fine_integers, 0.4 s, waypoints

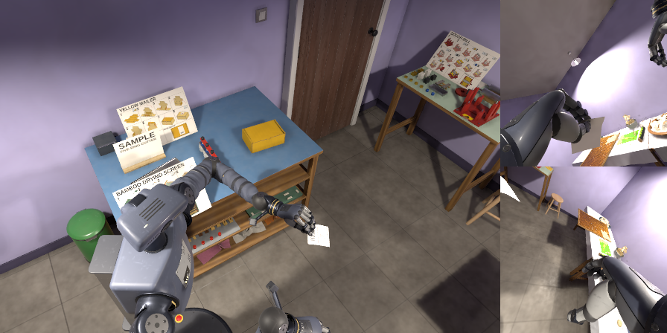R 499 -202 1286, 0 0 -100, 98 18 0, 80, tips 15 -1 125, 21 95 126, 4 94 125, -13 95 122, -28 95 107. L 548 158 1273, 73 -50 -47, -39 27 -88, 0, tips 15 -40 123, 21 -51 125, 5 -52 124, -12 -49 121, -28 -49 109. Base. Camera 346 -549 2397, -1 67 -74, 100 2 0
49854,-20190,128569,20153,24079,19,8015,1490,-72,12460,2101,9459,12579,421,9426,12537,-1258,9469,12162,-2779,9546,10685,54824,15785,127287,-10956,20762,-12428,0,1536,-4049,12303,2133,-5131,12467,472,-5217,12443,-1242,-4884,12113,-2784,-4944,10899,0,0,0

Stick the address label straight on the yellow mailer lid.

49734,-20163,128622,20147,24071,27,7998,1496,-65,12462,2098,9474,12577,425,9428,12533,-1255,9485,12161,-2765,9531,10666,54711,15832,127335,-10950,20751,-12436,30,1804,-4955,11999,2051,-4431,12176,479,-4872,12275,-1242,-4917,12111,-2789,-4939,10899,11616,278,498
